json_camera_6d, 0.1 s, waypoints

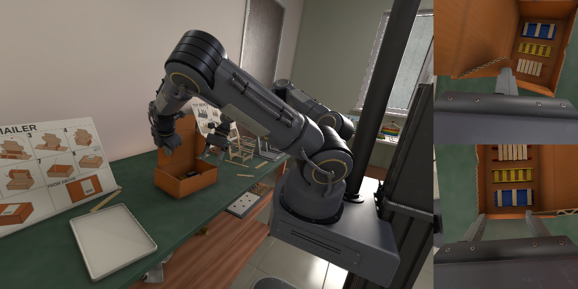R -31 75 988, -38 92 -9, -79 -27 55, 73. L -192 30 846, -10 63 77, 77 53 -34, 0. Base. Camera 461, 9 -95 -30
{"right": {"position": [-0.031, 0.075, 0.988], "rotation": [-0.482, -0.277, -0.831, -0.790, -0.273, 0.549], "gripper": 0.073}, "left": {"position": [-0.192, 0.030, 0.846], "rotation": [0.625, -0.560, 0.544, 0.774, 0.534, -0.340], "gripper": 0.000}, "base": [0.000, 0.000, 0.000]}

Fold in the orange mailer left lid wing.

{"right": {"position": [-0.031, 0.085, 0.989], "rotation": [-0.483, -0.271, -0.833, -0.799, -0.253, 0.546], "gripper": 0.074}, "left": {"position": [-0.191, 0.025, 0.861], "rotation": [0.627, -0.559, 0.542, 0.776, 0.511, -0.370], "gripper": 0.000}, "base": [0.000, 0.000, -0.001]}
